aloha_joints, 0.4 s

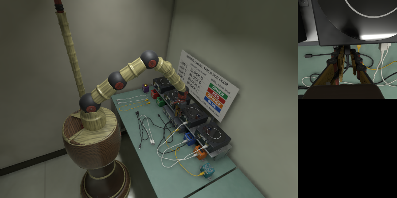R joints -2 52 -4 91 -1 38 -5, 718 24 178, 4 -1 -100, 14 -99 1, 15. Torso joints 378. Base. Camera 124 -779 1164, 27 71 -65, 95 -30 7
[-0.038, 0.914, -0.077, 1.594, -0.014, 0.671, -0.091, 0.11, 0.378, 0.000, 0.000, 0.000]

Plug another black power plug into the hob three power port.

[-0.038, 0.926, -0.081, 1.573, -0.010, 0.672, -0.097, 0.00, 0.377, 0.000, 0.000, 0.000]
